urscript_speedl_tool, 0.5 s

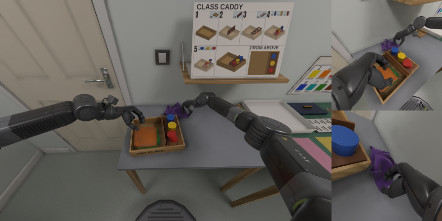R 144 583 567, -1 100 1, -65 -1 76, 22, tips 15 28 125, 24 65 126, 6 65 125, -10 40 66, -21 39 60. L -122 419 337, 53 82 -22, -25 -9 -96, 32, tips 14 -23 124, 24 -71 125, 7 -70 125, -10 -40 66, -21 -39 60. Base. Head 0 42. Camera 611, 0 70 72, 100 0 0

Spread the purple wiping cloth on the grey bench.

speedl(in_tool([-0.001, 0.004, 0.011, -0.01, -0.01, 0.00]), a=5) # right
rq_move(197) # right
set_thumb([0.000, 0.000, 0.000]) # right
set_index([0.000, 0.000, 0.000]) # right
set_middle([0.000, 0.000, 0.000]) # right
set_ring([0.000, 0.000, 0.000]) # right
set_little([0.000, 0.000, 0.000]) # right
speedl(in_tool([0.000, 0.000, 0.000, 0.00, 0.00, 0.00]), a=5) # left
rq_move(170) # left
set_thumb([0.000, 0.000, 0.000]) # left
set_index([0.000, 0.000, 0.000]) # left
set_middle([0.000, 0.000, 0.000]) # left
set_ring([0.000, 0.000, 0.000]) # left
set_little([0.000, 0.000, 0.000]) # left
set_base([0.000, 0.000, 0.000])
set_head([0.00, 0.00])
